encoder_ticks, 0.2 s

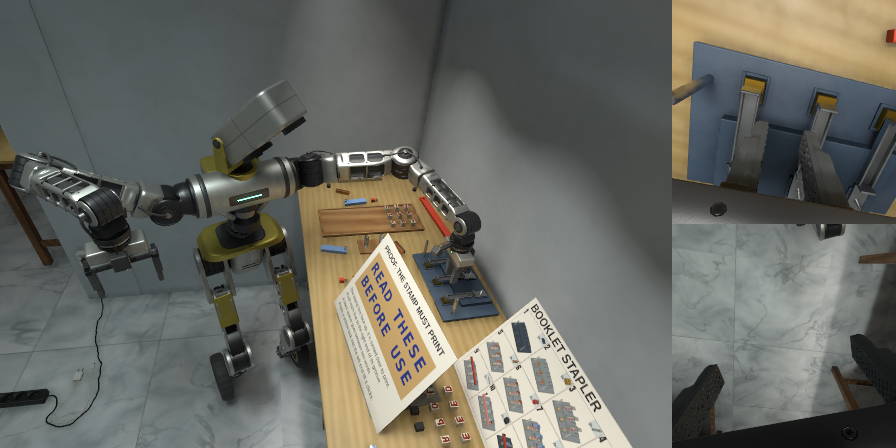R joints 3 123 20 112 129 -95 29, 317 -340 324, 0 0 -100, 0 100 0, 110. L joints 107 68 -120 70 101 -79 72, 457 516 91, 0 0 -100, -95 30 0, 29. Torso joints 370. Base. Camera 1072 -255 1009, -68 38 -63, 47 88 4
2077,3450,2275,3326,3519,962,2384,110,3269,2821,677,2844,3196,1150,2864,29,370,0,0,2048

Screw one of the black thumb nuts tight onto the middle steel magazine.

2077,3450,2275,3326,3520,962,2384,110,3268,2821,678,2843,3197,1150,2862,29,370,0,0,2056
